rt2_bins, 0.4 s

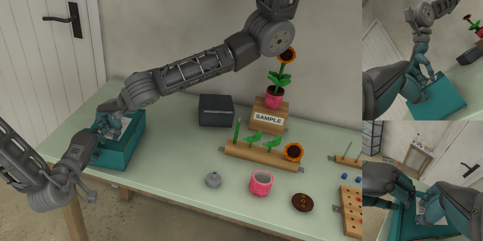R 153 128 874, 4 5 -100, 80 60 6, 29, tips 17 25 125, 21 69 125, 4 69 125, -13 70 122. L 107 165 864, 67 -33 -67, -59 31 -74, 19, tips 15 -30 125, 21 -63 126, 4 -64 125, -13 -64 122. Base. Camera -549 151 1452, 75 -26 -61, -29 -96 5

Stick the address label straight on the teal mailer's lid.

0 135 121 156 128 128 128 99 126 118 127 128 137 128 128 136 128 128 136 128 117 133 144 128 128 128 112 128 144 128 128 115 128 128 115 129 128 116 128 128 128 128
